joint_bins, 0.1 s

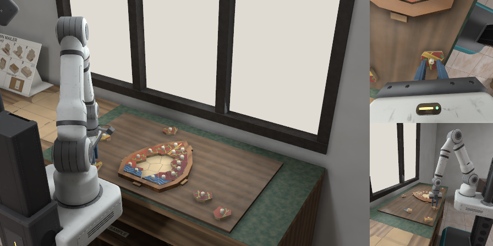R joints -35 30 138 0 12 102, 345 197 797, 0 0 -100, -92 -39 0, 26. Torso joints 476. Base. Camera -787 -958 1849, 74 46 -49, 53 -85 0

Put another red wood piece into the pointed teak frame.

127 130 128 125 127 132 61 128 128 128 128
